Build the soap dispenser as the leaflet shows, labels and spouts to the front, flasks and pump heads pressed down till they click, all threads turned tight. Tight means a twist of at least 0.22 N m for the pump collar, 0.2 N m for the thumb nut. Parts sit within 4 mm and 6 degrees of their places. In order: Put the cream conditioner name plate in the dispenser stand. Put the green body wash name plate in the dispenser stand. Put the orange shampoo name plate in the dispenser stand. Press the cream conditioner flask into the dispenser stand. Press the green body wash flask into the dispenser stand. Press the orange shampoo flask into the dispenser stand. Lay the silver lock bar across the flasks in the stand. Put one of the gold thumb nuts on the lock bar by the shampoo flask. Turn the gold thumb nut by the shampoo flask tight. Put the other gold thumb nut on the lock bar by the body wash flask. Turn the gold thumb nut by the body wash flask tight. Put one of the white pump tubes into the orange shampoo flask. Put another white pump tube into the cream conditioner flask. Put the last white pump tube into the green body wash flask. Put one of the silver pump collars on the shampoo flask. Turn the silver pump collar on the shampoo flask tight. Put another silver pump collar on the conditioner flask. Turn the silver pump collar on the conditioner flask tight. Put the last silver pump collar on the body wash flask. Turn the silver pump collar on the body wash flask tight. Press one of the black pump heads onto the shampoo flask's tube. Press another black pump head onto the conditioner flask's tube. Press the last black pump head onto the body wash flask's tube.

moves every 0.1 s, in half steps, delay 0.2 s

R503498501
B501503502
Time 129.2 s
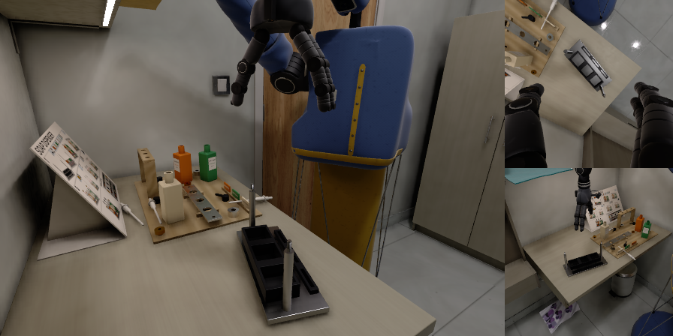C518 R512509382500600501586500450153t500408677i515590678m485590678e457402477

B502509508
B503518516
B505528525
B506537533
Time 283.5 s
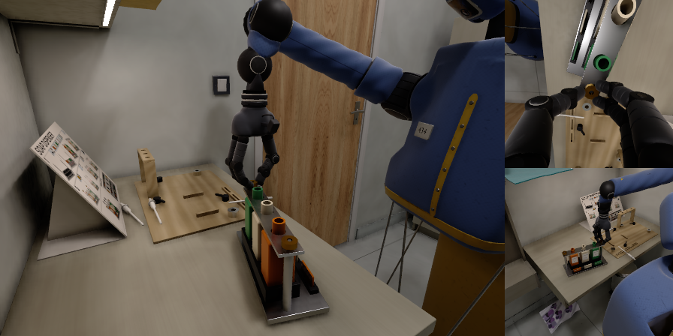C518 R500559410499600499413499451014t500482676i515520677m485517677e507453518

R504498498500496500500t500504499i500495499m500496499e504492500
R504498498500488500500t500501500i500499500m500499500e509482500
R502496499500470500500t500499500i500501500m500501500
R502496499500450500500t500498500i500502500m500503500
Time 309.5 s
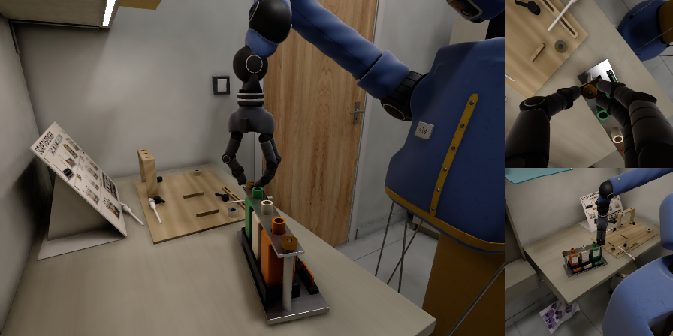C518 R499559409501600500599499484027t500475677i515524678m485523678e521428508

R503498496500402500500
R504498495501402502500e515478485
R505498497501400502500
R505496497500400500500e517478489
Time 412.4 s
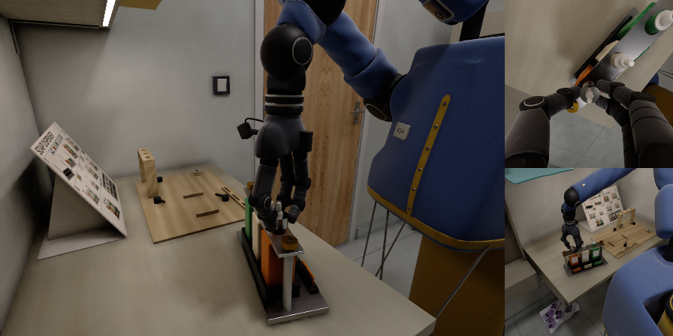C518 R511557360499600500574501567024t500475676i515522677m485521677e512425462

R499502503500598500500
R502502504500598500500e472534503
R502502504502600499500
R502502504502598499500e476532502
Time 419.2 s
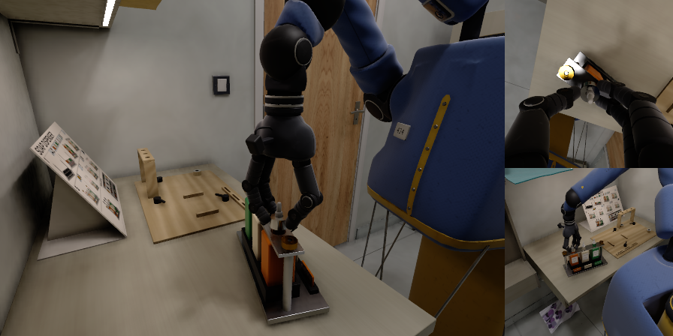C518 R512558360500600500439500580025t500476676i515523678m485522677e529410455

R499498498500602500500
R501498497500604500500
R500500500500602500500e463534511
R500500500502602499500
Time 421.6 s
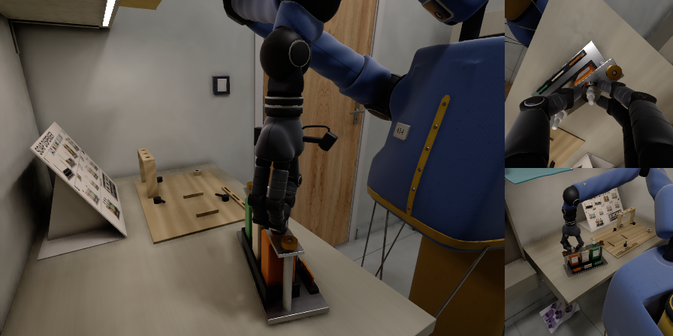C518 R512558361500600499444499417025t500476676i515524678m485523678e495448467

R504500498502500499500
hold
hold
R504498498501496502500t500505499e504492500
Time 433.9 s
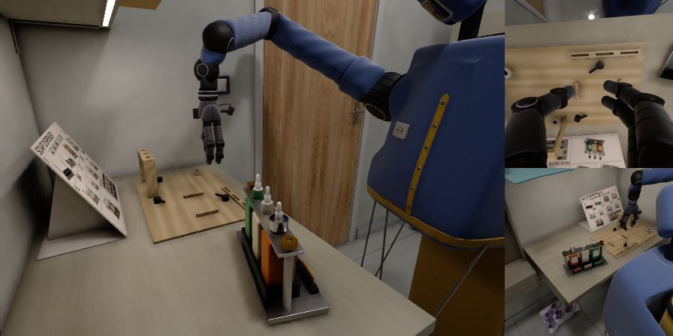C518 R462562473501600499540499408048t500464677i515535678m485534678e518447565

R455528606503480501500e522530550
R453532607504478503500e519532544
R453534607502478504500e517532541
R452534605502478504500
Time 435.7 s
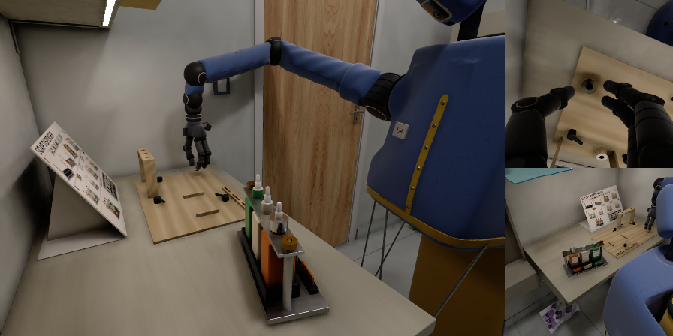C518 R439585526499600500571500429048t500464677i515535678m485534678e526469587

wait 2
R500506500t500504500i500496500m500497500
R500518500t500505500i500495500m500496500
R501526502t500505500
R501528502t500505500i500495500m500496500
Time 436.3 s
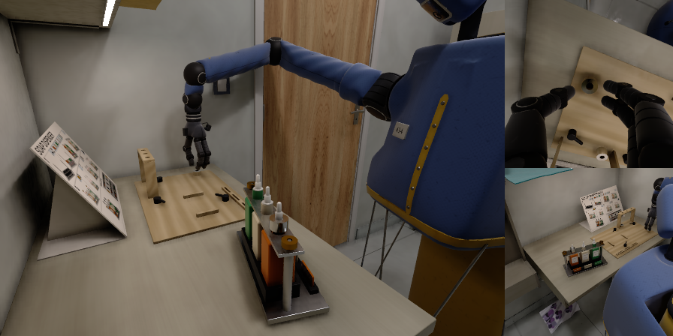C518 R439586527499600500571500429045t500466677i515533678m485533678e526470587

R502522499t500505500i500495500m500496500
R501514497t500505500m500496500e492522502
Rt500505500i500495500m500496500e495518503
Rt500505500i500495500m500496500
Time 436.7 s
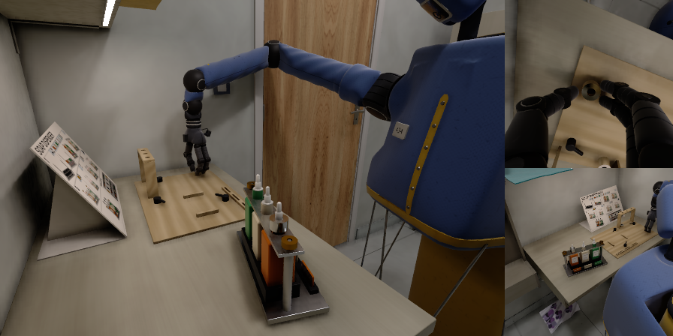C518 R439592527500600500571500429033t500472677i515527678m485528678e524473588

R504496498500500500500t500505500m500496500
Rt500499500i500501500m500496501
Rt500504499i500497499m500499500
Rt500511496i500491497m500494498
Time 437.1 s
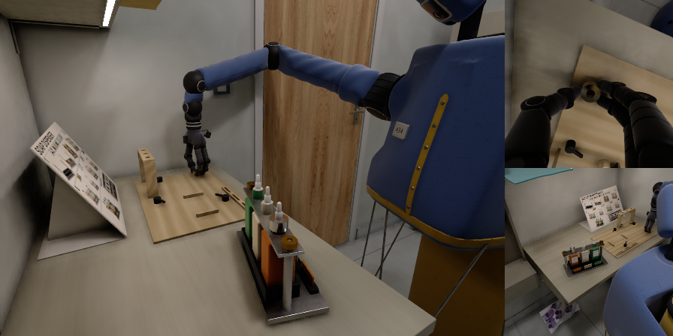C518 R439593527500600500571500429027t500476677i515525678m485525678e524474588

Rt500518493i500486496m500490496
Rt500513495i500489497m500491497
R502496499t500513496i500489497
hold
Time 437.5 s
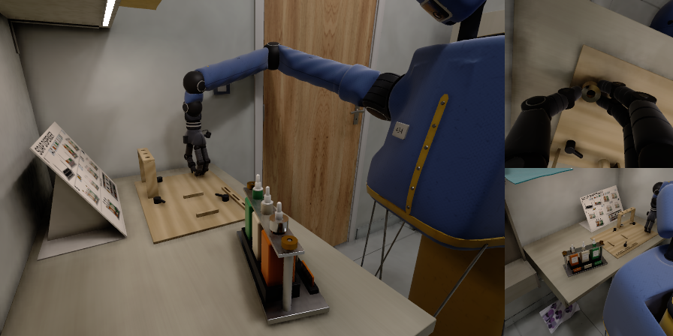C518 R439593527500600500571500429024t500478676i515524678m485524678e524474588

R502494499
R503488496500498500500m500491497
R506480490500494500500
R512476471500480500500
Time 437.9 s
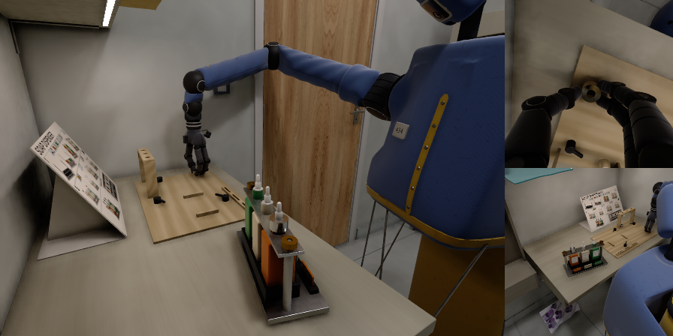C518 R439592527500600500571500430024t500478677i515524678m485524678e524473588

R520474448501464502500
R530470425503446501500
R538466409502434499500t500514495i500487496m500490497e481466465
R543464402500428500500t500515494m500489496e481462460
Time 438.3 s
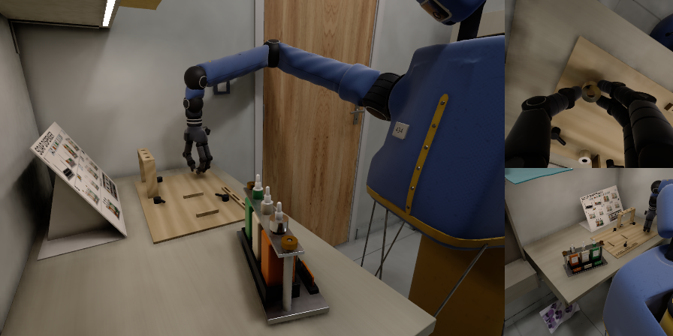C518 R443587517499600500587501450024t500478677i515524678m485524678e523469585

R544464404500428500500t500517493i500485495m500488496e483462459
R545466406500428500500t500518493m500487496e482466458
R545464406499426498500i500484495e481466456
R547464405499426498500e480468454
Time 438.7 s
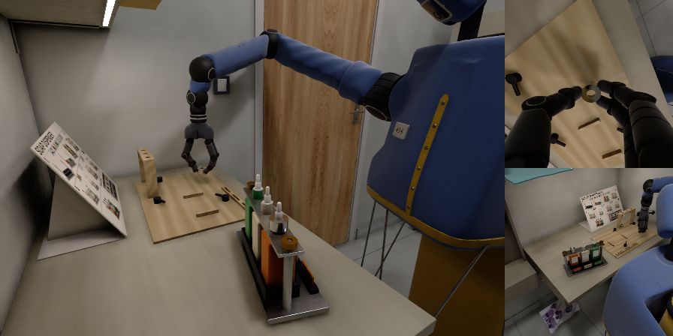C518 R451580496499600501600501502023t500478676i515524678m485523677e519460576

R547464405499426498500e483464450
R548462407500428500500e483462448
R548460407500428500500e484462445
R548462407499426498500e485462442
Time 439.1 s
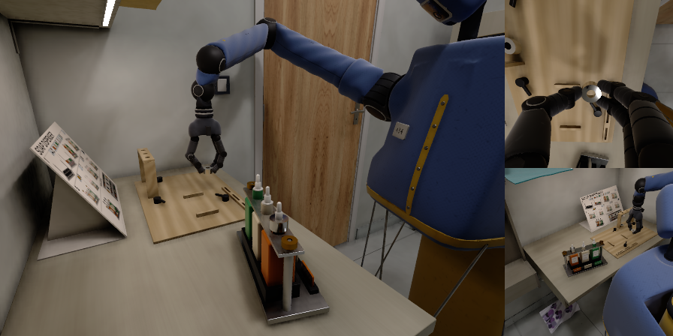C518 R461573476499600501584501555023t500478676i515523678m485523677e516451564

R547462409499426498500
R547460409499428498500
R547460409499428498500
R548460408500426500500e495458432
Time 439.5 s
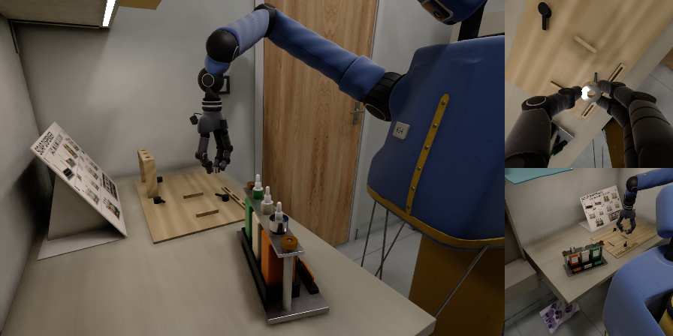C518 R471565456499600500542500591023t500478676i515523678m485523677e513441551

R548460408500426500500e499456430
R548458408499426498500e499460430
R547460409499428498500e500464432
R548460411499428498500e503464430
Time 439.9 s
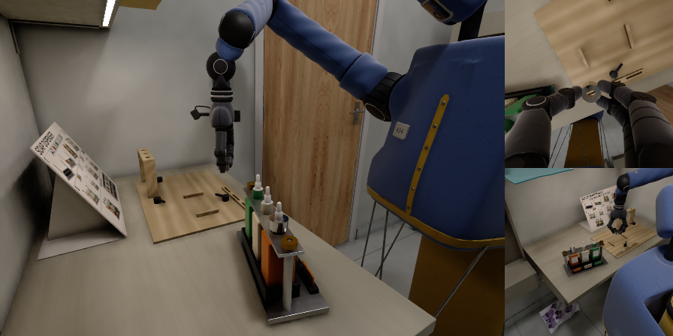C518 R481557436500600501487499599023t500478676i515523678m485523677e512431534

R548460408499426498500
R548460408499426498500
R547462409500426500500
R545464410500426500500e517466425
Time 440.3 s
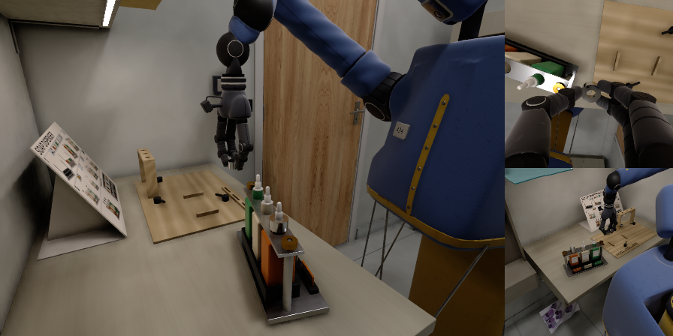C518 R491549417500600501437499577023t500478676i515523678m485523677e514422518

R547464409499426498500e520466423
R546466407499426498500e520470423
R545470406499426498500e519474422
R543482411499430498500e518480423
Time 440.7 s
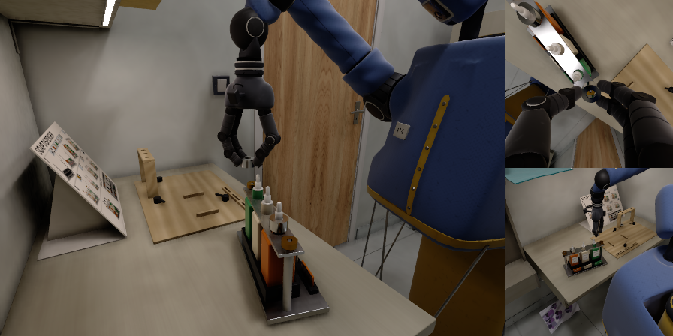C518 R500541397500600501405500531023t500478676i515523678m485523677e519414499

R536492419500434500500
R526506443498454501500
R514518467497474499500
R507522487497488499500
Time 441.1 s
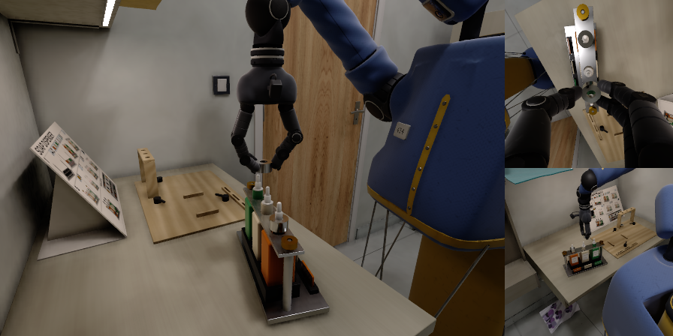C518 R507540380500600501401500485023t500478676i515523678m485523677e522410483

R504520495
R504510498
hold
hold
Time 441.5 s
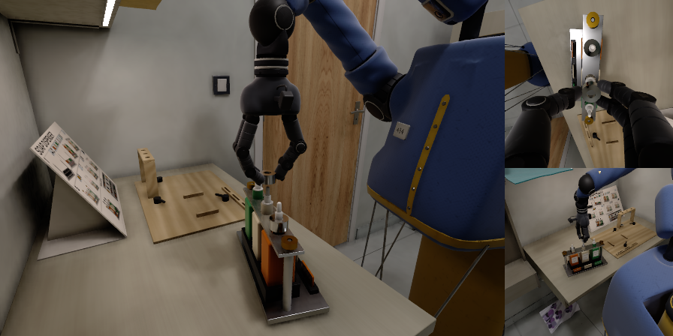C518 R508544379500600500402500480023t500478676i515523678m485523677e520412481

hold
hold
hold
R502500499
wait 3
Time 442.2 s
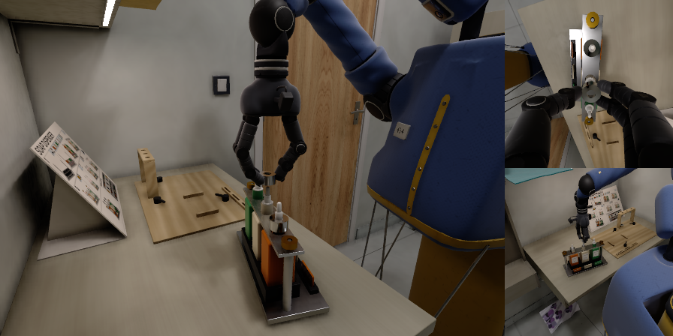C518 R508544379500600500402500480023t500478676i515523678m485523677e520412482

R503500496502500499500
R503506496504500498500
R503518496
R504530498
R502534499
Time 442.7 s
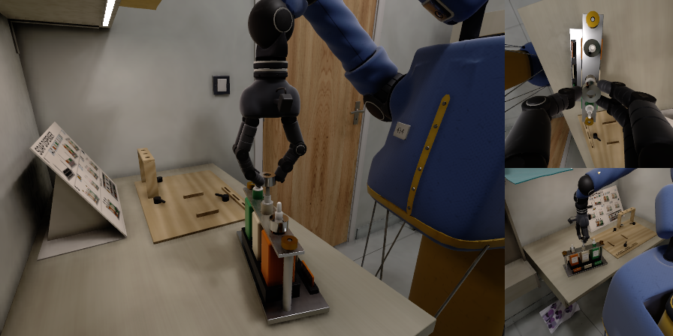C518 R508546378501600502402502480023t500478676i515523678m485523677e519413479

R502530499
R504520498
R504510498
hold
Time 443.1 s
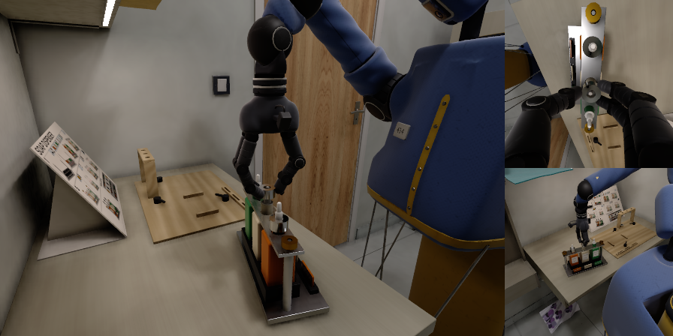C518 R508553378501600502402502480023t500478676i515523678m485523677e516417478

hold
hold
hold
R504500498499500503500
R504502498
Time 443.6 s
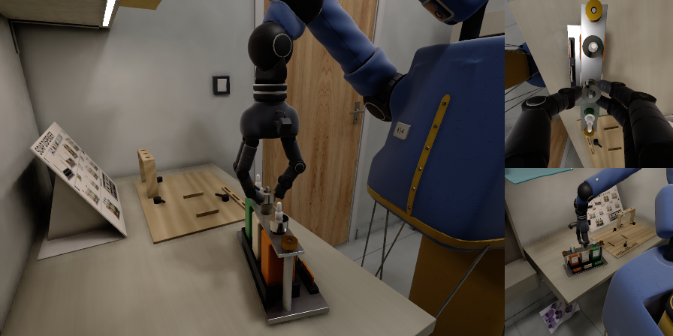C518 R508554378501600502402502480023t500478676i515523678m485523677e516417478

R504506498
R504510498
R501510497
R502508499
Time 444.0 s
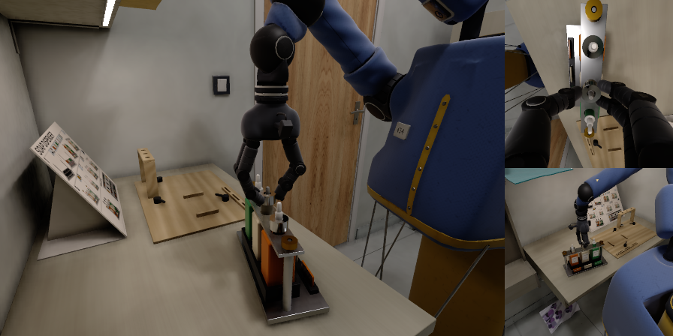C518 R508555378500600501402500480023t500478676i515523678m485523677e515418477

R504508498
R504506498
R504498498
hold
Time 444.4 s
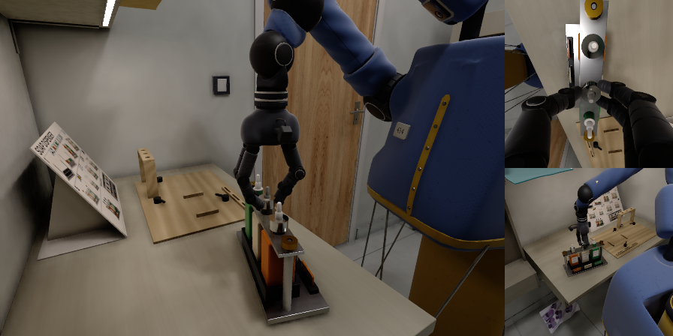C518 R508557378500600501402500480023t500478676i515523678m485523677e515418477

hold
hold
Rt500517494m500486495
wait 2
R504498498500512500500t500514495i500487496m500489496
R503498496500532500500t500512496i500489497m500490497
R503500496500556500500t500511496i500490497m500491497
R501500497500580500500t500510497m500491497
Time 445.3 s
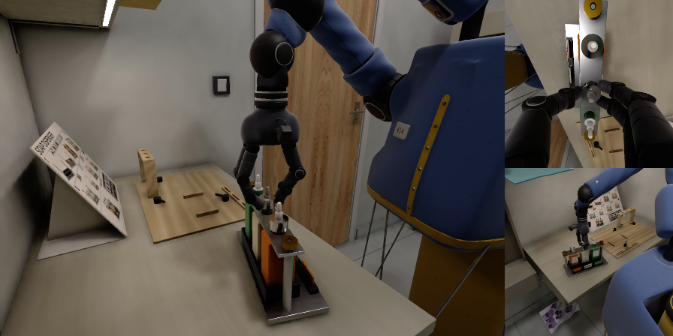C518 R508557378500600501401500487023t500478676i515524678m485524677e514419477

R500500496499596498500t500509497m500492498e472532511
R500500496499600498500t500508497i500491497m500493498
R501500497500600500500
R501500497500600500500
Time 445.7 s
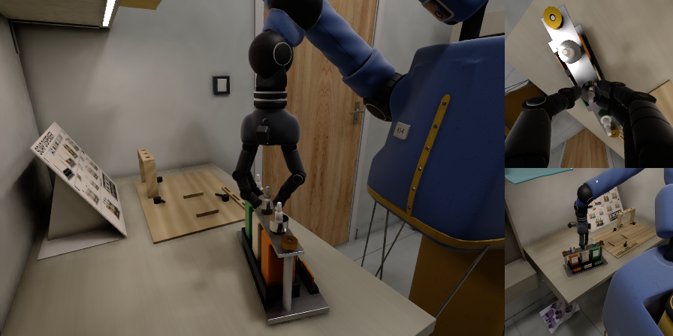C518 R508557378502600500411501546024t500477677i515523678m485524677e508425480

R499500498500600500500i500492498e475530509
R499500498500598500500m500494498
R499500498500600500500
R499500498500600500500e479530507
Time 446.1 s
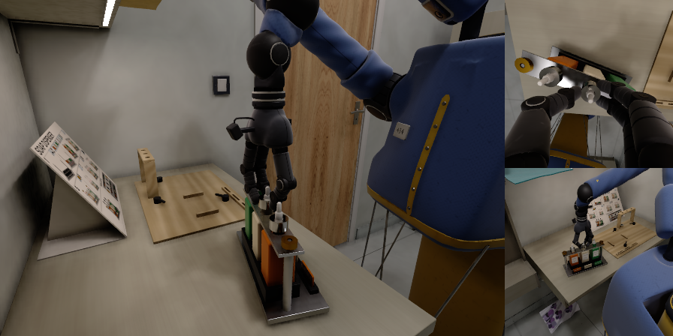C518 R507557378502600499465501594024t500477677i515523678m485523677e503431482

R500500500500598500500
R498500501500598500500
R498500501500598500500e482528505
R501500502502598499500
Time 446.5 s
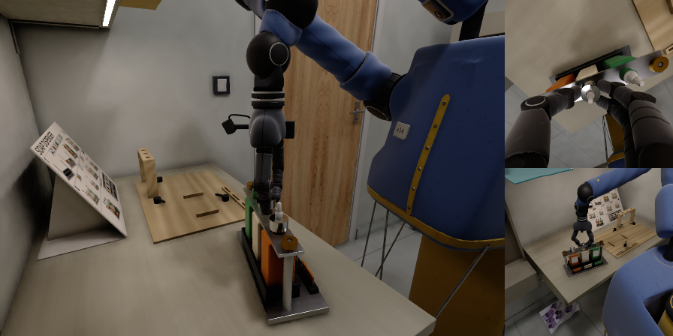C518 R507557377501600498538501593024t500477677i515523678m485523677e499437484

R501500502500598500500i500493498
R501500502500598500500e485524506
R502500504500598500500
R502500504500596500500
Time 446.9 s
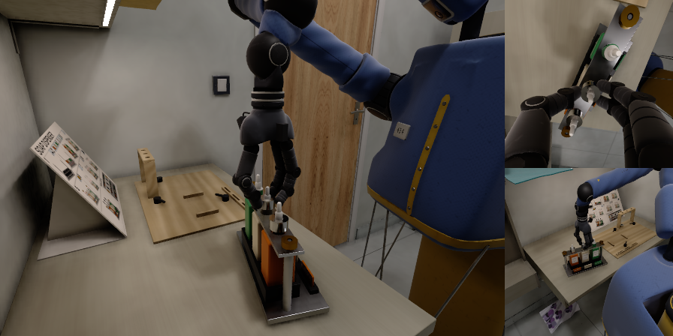C518 R506557378500600498591501542024t500476677i515523678m485523677e496442485

R502500504500594500500e488522502
R504500503502594499500
R505500504502594499500e490518498
R505500502500592500500
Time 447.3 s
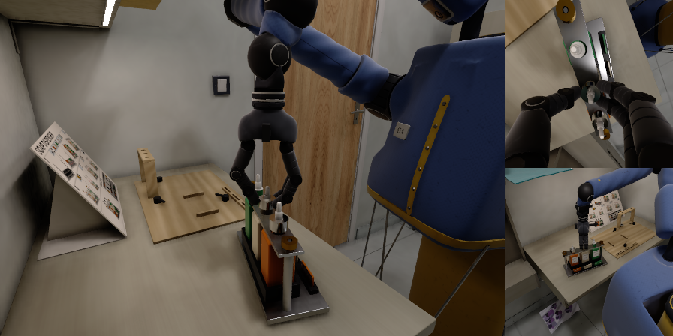C518 R506557378499600498596501472024t500477677i515523678m485523677e493447485

R506500503500588500500
R505500502500586500500e503494496
R507500501500586500500e512476493
R509500500500586500500
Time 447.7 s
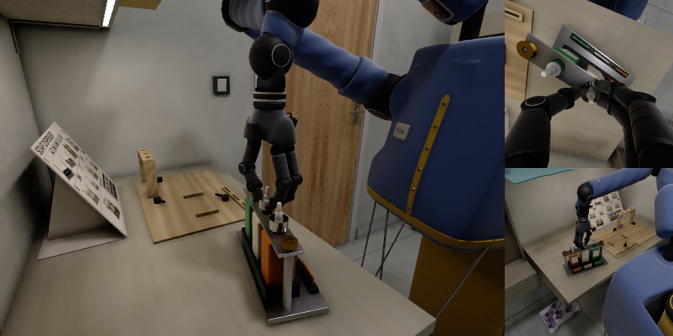C518 R507557379499600499557500418024t500477676i515523678m485524677e492448485

R506500499499586498500e494514497
R506500499501586497500
R508500498502588499500e506490494
R507500496500590500500e511482494
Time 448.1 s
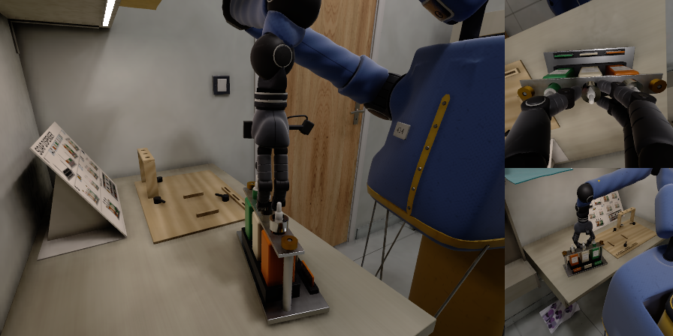C518 R507557379499600500495500400024t500477676i515524678m485524677e492449484

R507500496500596500500e499502498
R505500497500572500500
R504500498500532500500
hold
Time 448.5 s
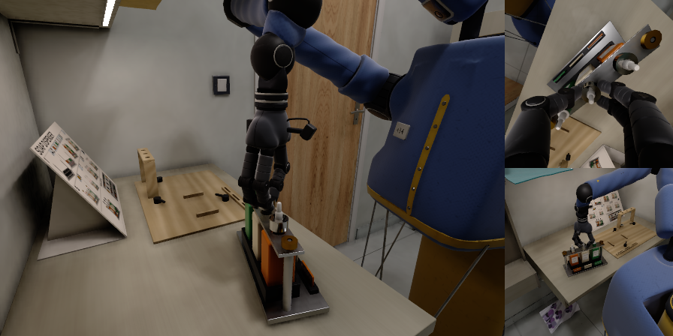C518 R508557379500600501433501425024t500477676i515524678m485524677e493447483

hold
R504498498500494500500t500505499i500494499m500495499e504492500
R504498498500488500500t500501500i500498500m500499500e513476500
R504498498500470500500t500499500i500501500m500501500e521464500
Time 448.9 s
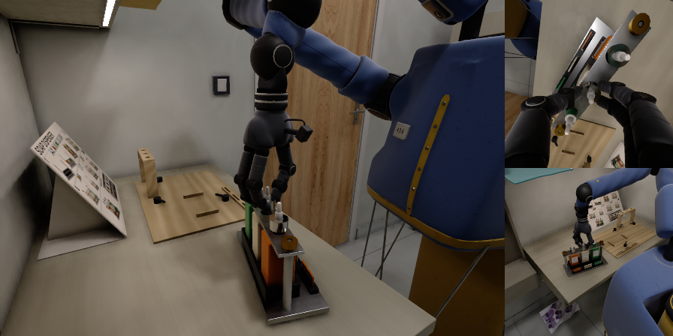C518 R508557379500600501428501430024t500477676i515524678m485524677e493447483

R504496498500450500500t500498500i500502500m500502500
R502494499500428500500t500497500i500503500m500503500e514478504
R498494501500412500500t500496500i500504500m500504500
R498494501500406500500e514478506
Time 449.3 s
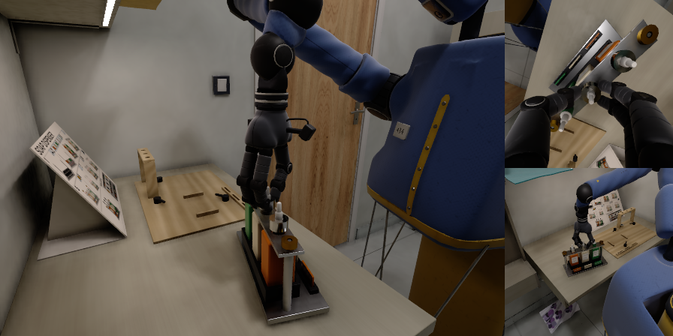C518 R508557379499600501451501413028t500475677i515525678m485526678e497440483

R500496500500404500500t500497500m500502500
R501496497500402500500t500497500m500499500e513478500
R499498498502402499500m500499500
R500496496502404499500
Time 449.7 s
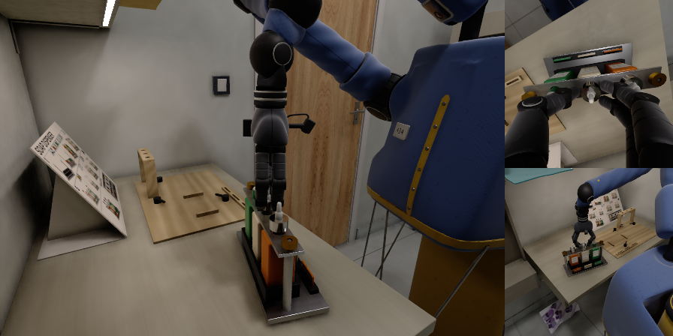C518 R507557379499600500520500402036t500471677i515529679m485530678e501435483

R501498497500408500500e503498501
R501498497500414500500
R501498497500412500500
R502498495500408500500e517478493
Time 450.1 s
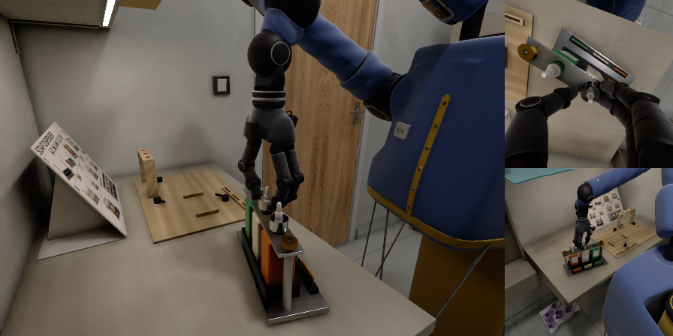C518 R507556379500600500579500438037t500470677i515529679m485529678e503432483

R503498496500404500500
R503496496501404502500
R501496497499404503500e520476494
R503498496500404500500
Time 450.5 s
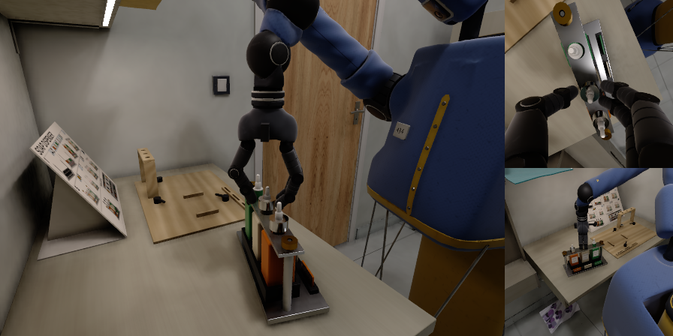C518 R507556378500600500600500504037t500470677i515529679m485529678e507427481

R504498498500404500500e520478491
R504498495500404500500
R505498497500402500500
R505498497500402500500e522476490
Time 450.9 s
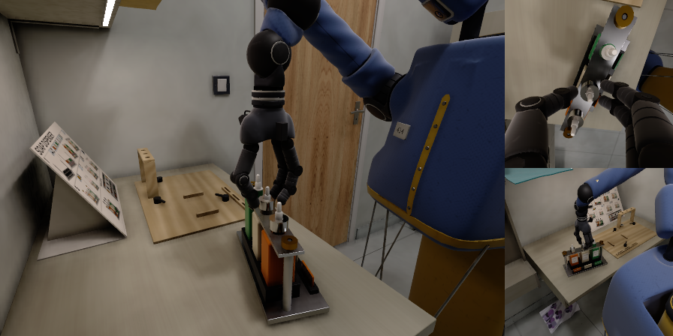C518 R507557378500600500572500569037t500470677i515529679m485529678e512421479

R504498498500404500500
R504496498498404501500
R504498500498402501500e525476491
R504498500501400502500
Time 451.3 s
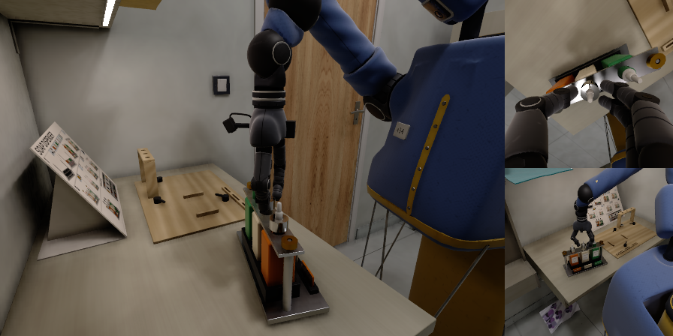C518 R507556378500600500507500600037t500470677i515529679m485529678e517416477

R506498499501398502500
R504498500500398500500e527480488
R503500501500398500500
R503500501500400500500
